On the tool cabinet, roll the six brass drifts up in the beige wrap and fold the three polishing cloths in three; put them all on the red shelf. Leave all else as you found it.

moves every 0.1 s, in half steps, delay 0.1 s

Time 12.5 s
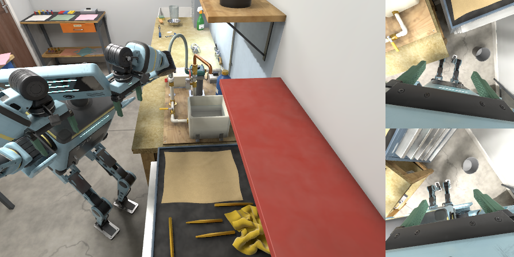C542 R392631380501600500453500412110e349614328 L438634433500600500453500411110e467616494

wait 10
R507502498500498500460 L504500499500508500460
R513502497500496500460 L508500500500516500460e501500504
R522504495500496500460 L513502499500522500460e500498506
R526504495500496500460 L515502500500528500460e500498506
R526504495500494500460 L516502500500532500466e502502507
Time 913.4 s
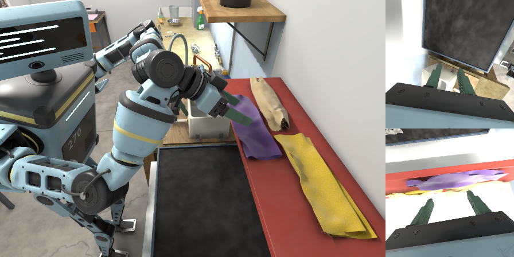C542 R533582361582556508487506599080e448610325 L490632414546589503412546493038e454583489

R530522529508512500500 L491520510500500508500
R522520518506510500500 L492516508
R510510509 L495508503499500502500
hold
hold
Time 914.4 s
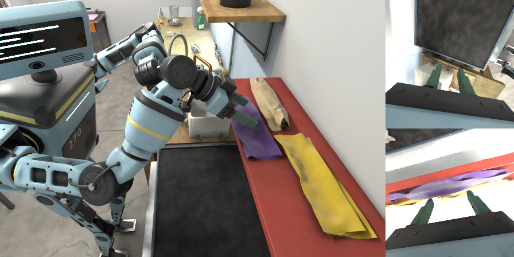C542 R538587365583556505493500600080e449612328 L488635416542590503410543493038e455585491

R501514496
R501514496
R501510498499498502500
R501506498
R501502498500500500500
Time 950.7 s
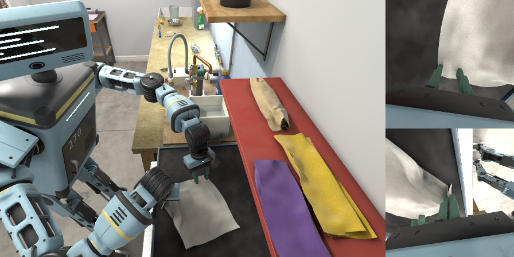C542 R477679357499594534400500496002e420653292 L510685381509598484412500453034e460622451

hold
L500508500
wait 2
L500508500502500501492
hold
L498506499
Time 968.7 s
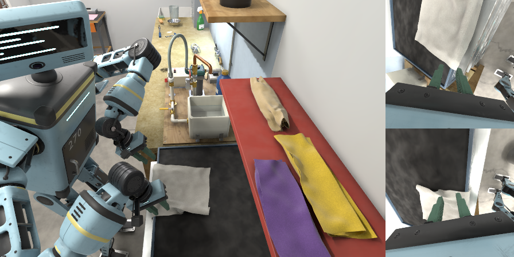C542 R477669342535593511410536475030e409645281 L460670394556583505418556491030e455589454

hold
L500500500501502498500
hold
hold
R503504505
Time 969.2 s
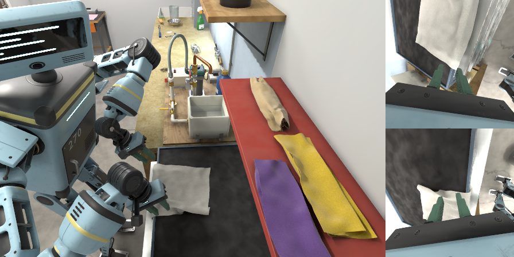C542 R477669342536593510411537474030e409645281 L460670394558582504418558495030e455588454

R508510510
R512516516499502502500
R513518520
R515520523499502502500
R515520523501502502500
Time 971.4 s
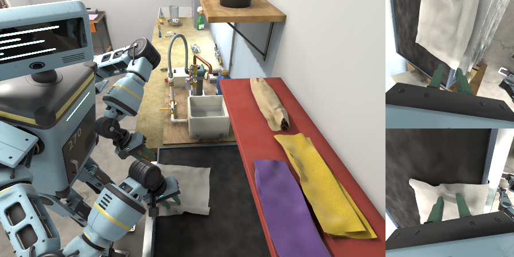C542 R485681353533594509409534477030e419652291 L460670394557582504418558494030e455588454

R500506500
hold
R500504500
R500504500
R500506500
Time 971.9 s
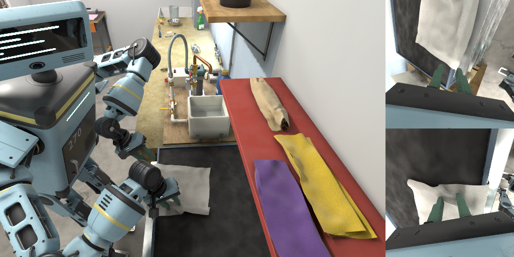C542 R485682353533594509409534477030e418652291 L460670394557582504418558494030e455588454

hold
R500504500
R500500500
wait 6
R500502500
R502504501
R504504499
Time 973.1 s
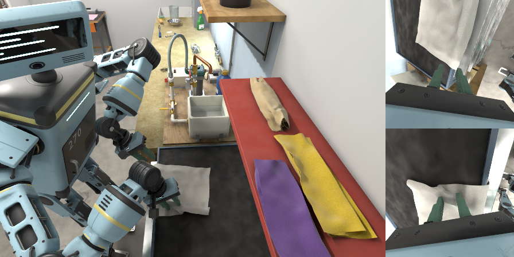C542 R485682353533594509409534477030e418652291 L460670394558582504418558494030e455588454

R508504500
R511504499
R511504499
R511502499
R511502499
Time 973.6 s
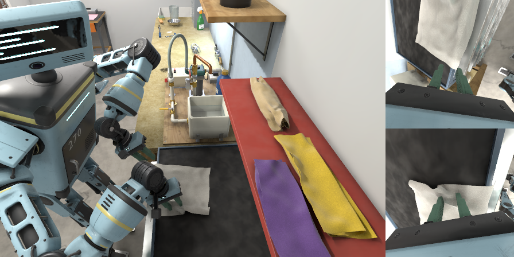C542 R487682353533594509409534477030e419652292 L460670394557582504418558494030e455588454

R511502499
R509502498
R507502498
R506502500
hold
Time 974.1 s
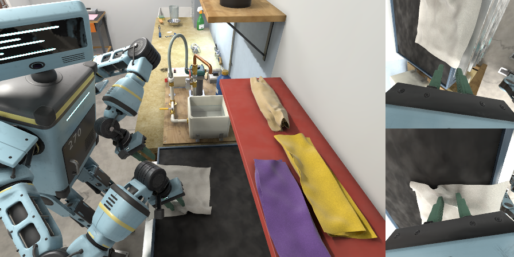C542 R489682352533594509409534477030e420652292 L460670394557582504418558494030e455588454

hold
hold
R499492498501500498500 L500502500501500498500
R495480497501500496500 L498504501501500496500
R491468496502502494500 L495504503500500494500
R489464495502500492500 L495504503500500492500
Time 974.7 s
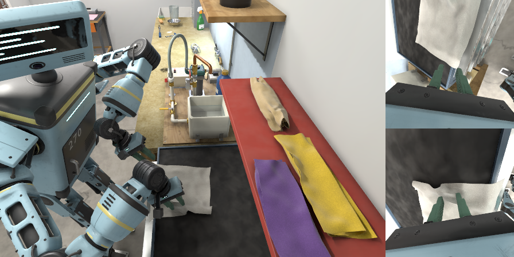C542 R488679352536593509410537478030e419651291 L459671394560580504420560495030e454588453

R483466495503498488500 L495506503500500492500
R479470492504496485500 L495506505500500492500
R474482489507492481500 L495506505501500490500
R470490488508488477500 L495506503501500490500
R466494487509486475500 L495508503500500492500
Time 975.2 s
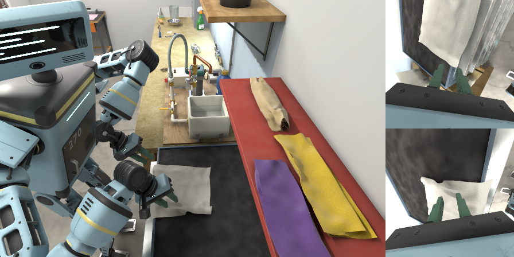C542 R482672349549586516418552475030e409649282 L458672396567574505426567495030e453589449

R466492487511486476500 L495508503500500492500
R466494487511486476500 L497508505501500490500
R466494487509488475500 L497508503501500490500
R466496489509490475500 L497508503500502492500
R469502492509492475500 L499510504500502492500e503518490
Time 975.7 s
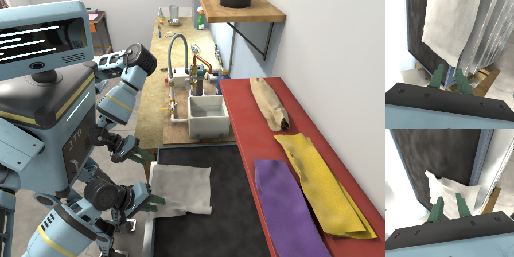C542 R473670346565570529436571472030e387642271 L457674396573568504432573495030e452590444

R474508495511496474500 L499510502502502492500e506528491
R478512496511502476500 L499510502500502492500e504526491
R484510498510504480500 L499508502500502492500e505520495
R487508501508504486500 L499506502e503514497
R491510502506502487500e477508500 L501506502501500496500e503512497
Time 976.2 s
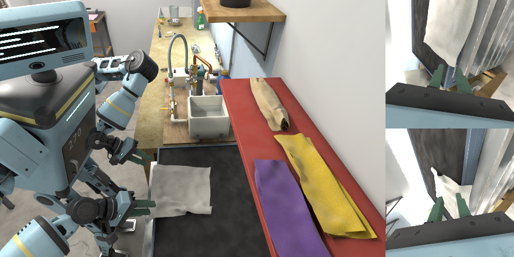C542 R467673345578553534451585479030e374635268 L457677397577563503437577497030e453596443

R492510500506502487500e472526505 L501504502500500494500e501512496
R492510508505500489500e466554512 L500506500499502496500e503512497
R494508507505502489500e457578522 L500506500501502496500e503510497
R495510497505504489500e444586531 Le502510499
R492510492504504491500e440580538 L500502500499500496500
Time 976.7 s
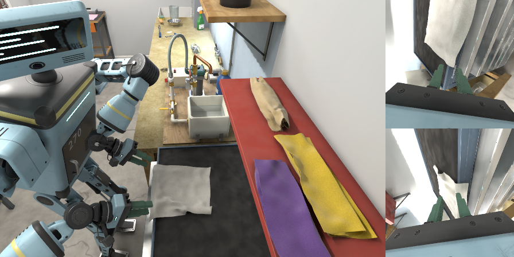C542 R465675345584542535461591484030e363650272 L457678397580560503440580498030e454599442

R491510494503506490500e441578544 L500506500499502496500
R490512499504508486500e430596568 L499508502501502496500e505516497
R487520501507510483500e414612597 L501508502502502494500e506526500
R486524498507512481500e415600610 L501508502500502492500e507526498
R488520499505512481500e427572605 L501506502500502492500e503522497
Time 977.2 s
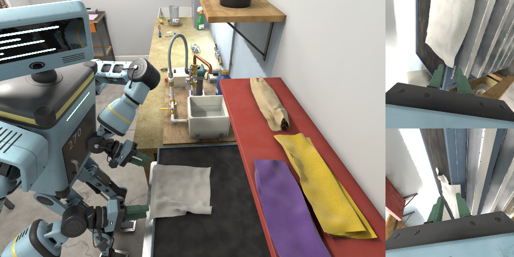C542 R462680344591529530473596491030e344675293 L457680398583556502444583499030e455603441

R490516499504510485500e446548585 L499508502
R492512500503506488500e463530563 L502506501499500496500
R496510499502504492500e477516539
R499504498e492506516 L500500500
R500500500e499500504
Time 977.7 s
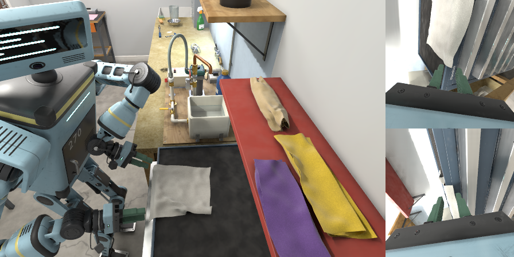C542 R460682344595519525482598495030e334683307 L457681398585553501447585499030e455606440

hold
hold
hold
hold
R501502498 L502502499
R503504497 L506504500
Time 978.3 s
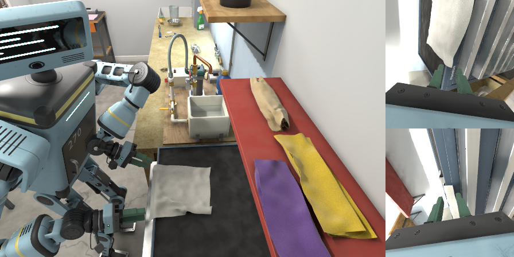C542 R460683344595519525482598495030e334683307 L458681398585553501447585499030e455606440

R505504495e503504503 L507506498
R505504495e503506505 L509508498
R507506496e505506505 L509506498
R509504496e507508506 L511504499
R511502499502500501500e509508506 L511502499
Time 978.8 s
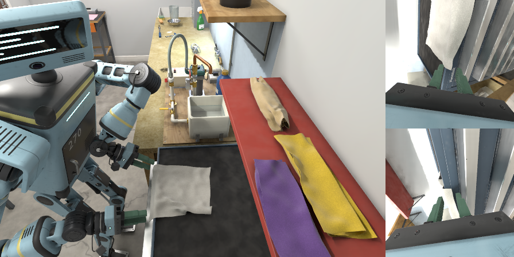C542 R462684343595519525482598495030e336684308 L460683397585553501447585499030e455606441

R510502501e511510507 L510502501
R510498501e510510509 L510500501
R510502501e510512509 L510500501
R512500501e512510509 L510498501
R512500501e512510509 L510500501
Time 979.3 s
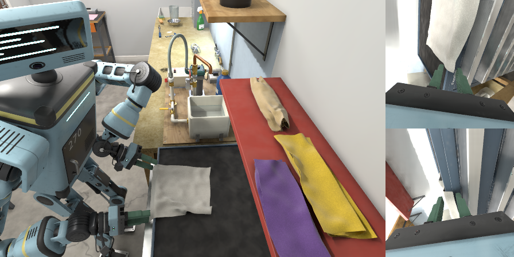C542 R465684343595519525481598496030e339687311 L463683398585553501447585499030e456606442

R510496501e512510509 L508498500
R508496502e510510511 L508498502
R506490502e508508510 L506494502
R502488501e506506510 L502490499
R500492500e502506509 L500494500
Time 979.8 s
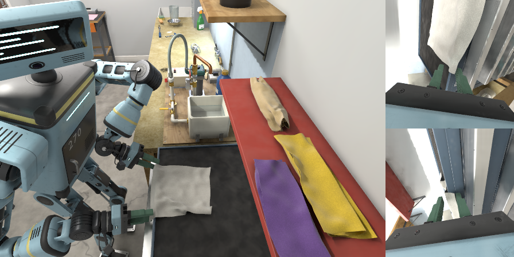C542 R467682343595519525481598496030e341689313 L465682398585553501447585499030e456605443

R500488500e504506509 L500492500
R500488500e504506509 L500492500
R500490500e503506511 L500492500
R500488500e503508511 L500492500
R500490500e505508514 L500494500
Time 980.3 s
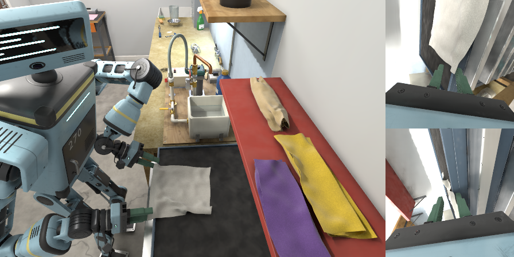C542 R467679343595519525482598496030e342691316 L465679398585553501447585499030e456603444

R500494500e502508515 L500496500
Re501504511 L500496500
hold
hold
R500500500
R500500500500500500470 L500500500500500500470
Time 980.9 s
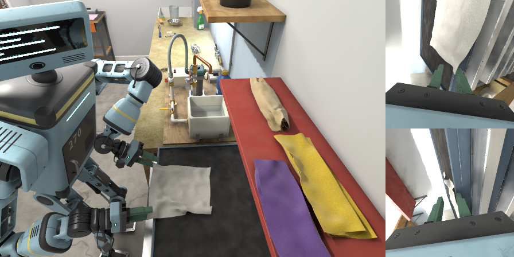C542 R467678343595519525482598496030e342692318 L465679398585553501447585499030e456603444

hold
R500498500 L500496500
hold
hold
hold
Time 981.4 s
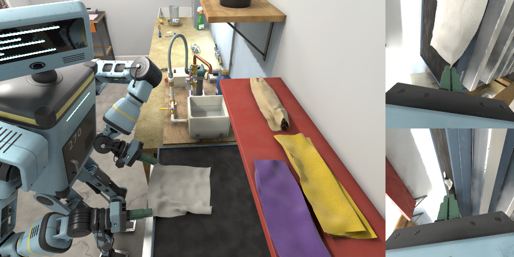C542 R467678343595519525482598496002e342692318 L465678398585553501447585499002e456602445

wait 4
R506494500499498504500 L504494499501498502500
R512486501498498508500 L508486500501498504500
R516480500495498511500 L513480499500498506500
R518478501494496513500 L516476502500496508500
R520474501496496515500 L518472501500496508500
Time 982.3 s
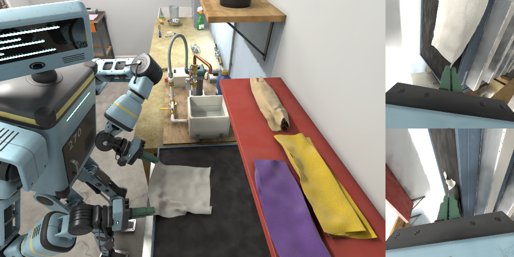C542 R470674343593527527474596492002e351693315 L467674398582557503443582498002e457599448

R520472501495496517500 L518472501500496508500
R520472501493496517500 L518472501500496508500
R518472501494496515500 L518470501500496508500
R518470501496498515500 L516470500499498510500
R516470500495500517500 L515468500499500510500
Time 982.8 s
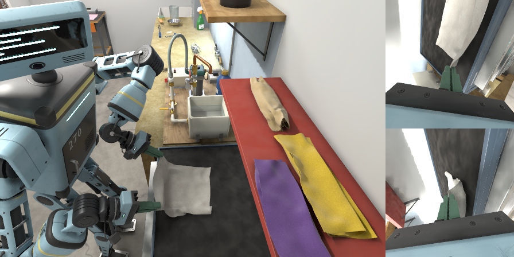C542 R476666344587541528461591487002e371691307 L472666398577564506436577496002e457594456

R516470500495502517500e580482486 L516468500499500510500
R516470500495502517500 L516468502499500510500
R516468502494502515500 L514470502499500510500
R514468502494500515500 L514470502499500510500
R515468500495500517500 L516468500499500510500
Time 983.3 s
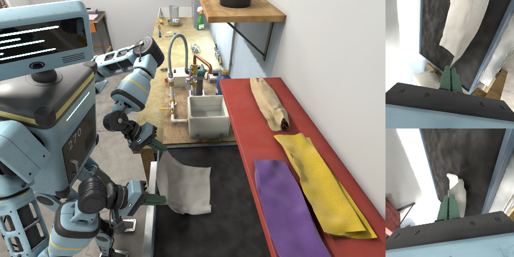C542 R480658344579555525447583483002e392685302 L476658398570571506429570495002e457590463

R515468500495500517500 L515468500497500510500
R514468502495500517500e568454485 L514468502499500510500
R512468501496502515500e561442475 L512466501499500510500e495482517
R510466501494502515500e553436473 L510466501500500508500e494482515
R508464500494502515500e548434475 L510466501500500508500e494486515
